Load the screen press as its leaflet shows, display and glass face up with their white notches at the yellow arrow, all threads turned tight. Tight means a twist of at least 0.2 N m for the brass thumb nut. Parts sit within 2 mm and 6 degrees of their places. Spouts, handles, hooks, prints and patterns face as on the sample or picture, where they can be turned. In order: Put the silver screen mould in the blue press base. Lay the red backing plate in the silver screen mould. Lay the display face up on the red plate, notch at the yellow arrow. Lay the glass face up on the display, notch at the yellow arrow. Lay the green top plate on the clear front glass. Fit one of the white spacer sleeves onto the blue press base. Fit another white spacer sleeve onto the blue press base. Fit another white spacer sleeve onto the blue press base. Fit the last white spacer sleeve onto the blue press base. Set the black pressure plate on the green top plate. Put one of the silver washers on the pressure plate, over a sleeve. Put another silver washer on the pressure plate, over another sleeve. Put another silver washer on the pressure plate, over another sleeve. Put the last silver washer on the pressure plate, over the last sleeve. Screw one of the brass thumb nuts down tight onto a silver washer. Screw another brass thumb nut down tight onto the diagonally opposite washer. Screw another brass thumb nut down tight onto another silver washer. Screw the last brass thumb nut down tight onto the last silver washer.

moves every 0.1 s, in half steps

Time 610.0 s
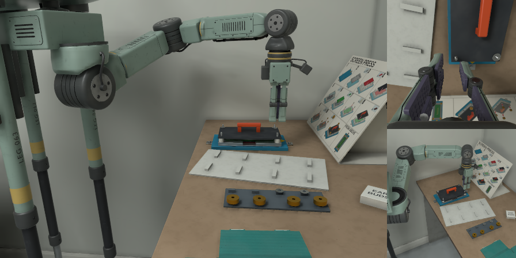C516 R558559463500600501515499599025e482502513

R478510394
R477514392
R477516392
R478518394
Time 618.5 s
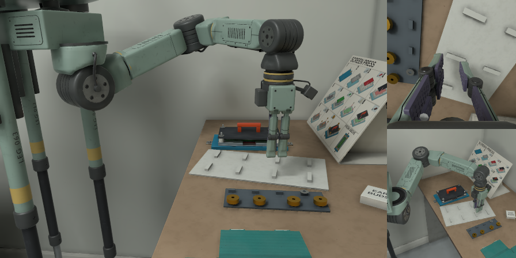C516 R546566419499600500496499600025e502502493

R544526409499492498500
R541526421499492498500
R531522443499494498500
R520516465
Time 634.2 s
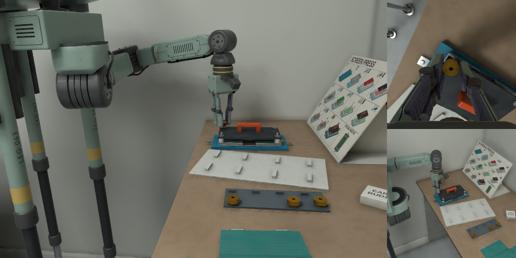C516 R522570494500600500594500533023e442523532

R499502498500612500500e494482499
R499502498498610501500
R499502498498612501500
R499502498500610500500e496498501
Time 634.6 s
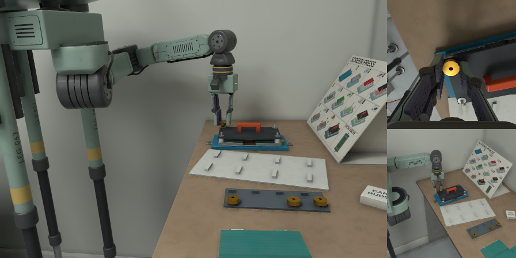C516 R522570494500600500592500461023e441522532

R499502498500610500500e494482499
R500502500498608501500
R500502500498612501500
R500502500500606500500
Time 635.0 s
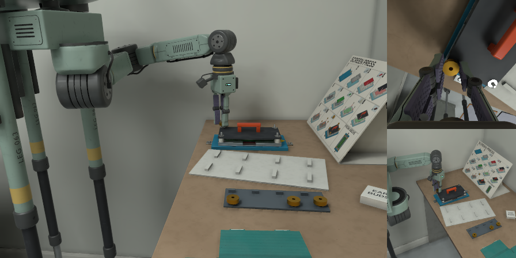C516 R522570494499600500523500403023e441522532

R500502500500588500500
R500502500500564500510
R500502500500538500509
hold
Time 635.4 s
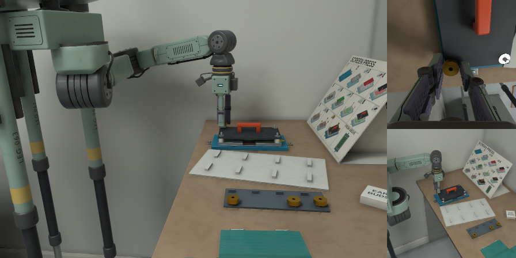C516 R522570494499600500475500403027e442525532

hold
hold
hold
R500500500500496500500
R500500500500474500500
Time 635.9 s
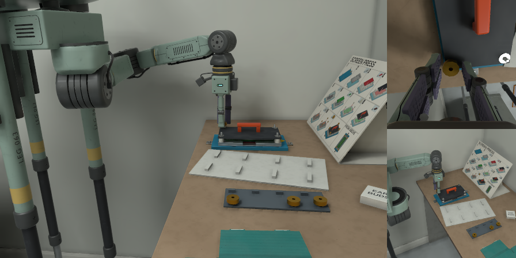C516 R522570494499600500476500403032e442525532

R500500500500448500500
R502500499500420500500
R502500499500400500500
R500500500500392500500
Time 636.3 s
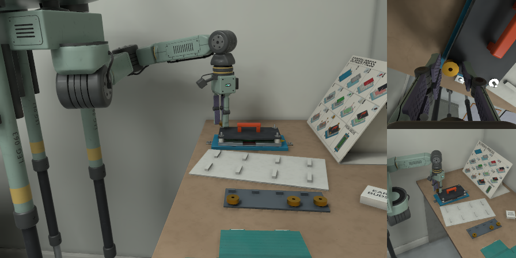C516 R522570494499600500539500408032e441522532

R501498502500390500500
R501500502500392500500
R501500502502390499500
R500500500502390499500
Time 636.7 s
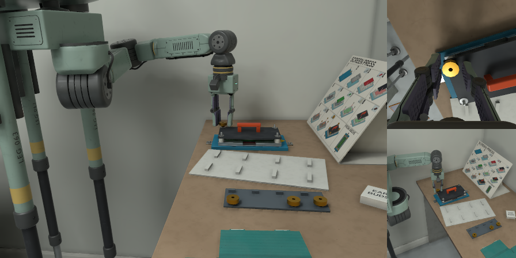C516 R523570494500600501594501467032e441517531

R500500500500388500500
R500500500500390500500
R501500502500390500500
R498500501500390500500
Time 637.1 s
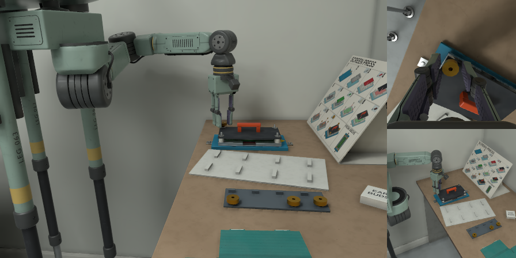C516 R523570495499600500588501547032e440511530

R498500501500390500500
R500500500500388500500
R500498500502388499500
R498498501502392499500
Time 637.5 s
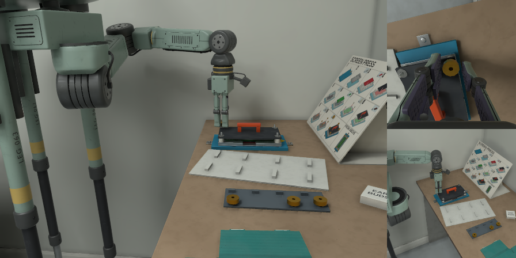C516 R522570495499600500534500594032e439505528

R498500501500390500500e495486496
R500500500499390498500e498504501
R500500500500390500500
R499500498500390500500e500502500
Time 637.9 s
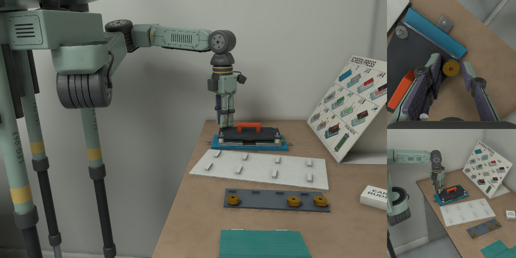C516 R522570495500600500444500583032e438502528

R499500498500388500500e498504501
R498500501500392500500e499494498
R498500501500390500500e501506502
R500500500500390500500
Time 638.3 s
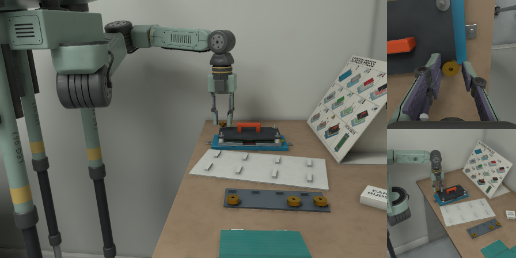C516 R522570495500600500403500525032e438503528

R502500499500390500500e502500499
R500500500501390502500e503502501
R499500498500394500500
R500500500500412500500e500480493
